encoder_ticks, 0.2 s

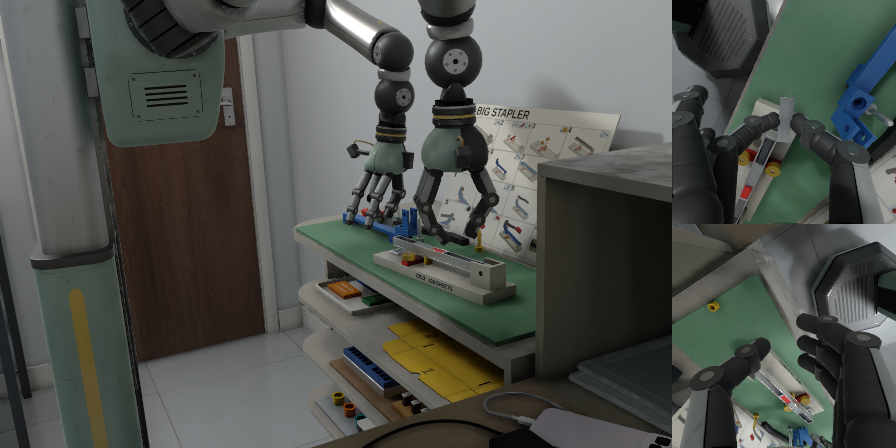R joints 119 51 -130 126 -66 5 -7, 425 -266 943, -1 0 -100, -97 23 1, 26, tips 0 -23 145, 23 21 147, 0 21 147, -23 21 147. L joints 97 24 -115 106 -70 7 26, 443 108 878, -13 3 -99, 82 57 -9, 8, tips 0 15 144, 23 -78 145, 0 -11 146, -23 -79 144. Torso joints 754. Base. Camera 30 -1125 1203, 24 94 -25, 96 -26 -6
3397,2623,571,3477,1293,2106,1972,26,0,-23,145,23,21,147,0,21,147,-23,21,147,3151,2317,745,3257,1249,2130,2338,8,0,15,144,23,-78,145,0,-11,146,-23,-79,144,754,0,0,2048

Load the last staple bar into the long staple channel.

3398,2623,571,3477,1293,2106,1972,25,0,-23,145,23,20,147,0,21,147,-23,20,147,3156,2224,748,3172,1246,2189,2216,0,0,6,141,23,-78,145,0,2,140,-23,-79,144,754,0,0,2048
